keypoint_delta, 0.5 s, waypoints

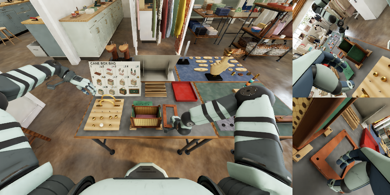R 187 661 292, 1 100 0, 6 0 100, 36, tips 13 16 104, 20 64 106, 5 64 105, -8 34 56. L -329 431 386, 17 98 -2, -98 17 13, 30, tips 12 -18 105, 20 -60 105, 5 -61 106, -8 -34 56. Base. Head 0 50. Camera 680, 0 77 64, 100 0 0

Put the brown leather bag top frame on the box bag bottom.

R500521499500501496501501505t500499500i500499500m500499500r499500500 L500500500505499499496500500t500500500i500500500m500500500r500500500 B500500500 E501500
